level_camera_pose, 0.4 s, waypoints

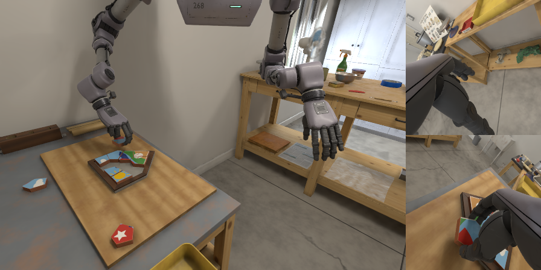R -313 413 752, 0 100 1, 86 1 -50, 48, tips 15 14 124, 23 78 126, 5 78 125, -12 41 57, -27 39 53. L 349 324 573, 19 98 0, 7 -1 100, 96, tips 15 12 123, 26 -105 124, 5 -106 125, -16 -106 122, -40 -102 103. Base. Camera 485, 1 46 89, 100 -3 0
R422603438500600501586501450048t500500500i500500500m500500500r500500500l500500500 L587581393519598500507499600096t500500500i500500500m500500500r500500500l500500500 B500500500

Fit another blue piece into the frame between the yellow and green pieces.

R439604432500600500559500420034t501512499i499494499m500495499r500501498l500501498
